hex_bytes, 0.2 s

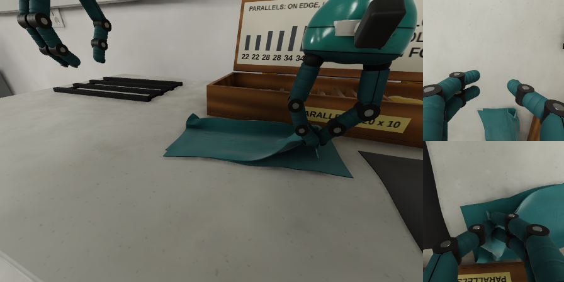R 141 107 209, -3 100 1, -93 -3 38, 0, tips 0 -8 145, 12 4 147, -12 5 146. L -211 20 321, 0 100 1, 37 -1 93, 35, tips 0 27 146, 12 -26 147, -12 -26 146. Base. Head 22 30. Camera 155, 0 50 87, 100 0 0

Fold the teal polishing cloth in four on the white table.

80A7F687B800800800FFF800800800800800800800800800800800800800800800B7A800800800800800800800800800800800800800800
